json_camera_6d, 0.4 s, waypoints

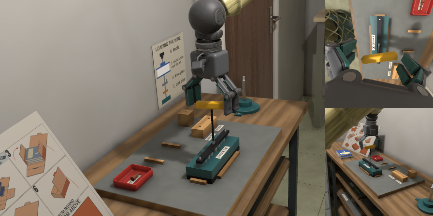R 126 -2 1047, 9 93 35, -71 -19 68, 110. Base. Camera 568, -10 -93 -36
{"arm": {"position": [0.126, -0.002, 1.047], "rotation": [-0.701, 0.313, -0.640, -0.707, -0.189, 0.682], "gripper": 0.110}, "base": [0.000, 0.000, 0.000]}

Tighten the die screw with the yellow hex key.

{"arm": {"position": [0.127, -0.001, 1.047], "rotation": [0.053, 0.349, -0.936, -0.994, 0.107, -0.016], "gripper": 0.110}, "base": [0.000, 0.000, 0.000]}
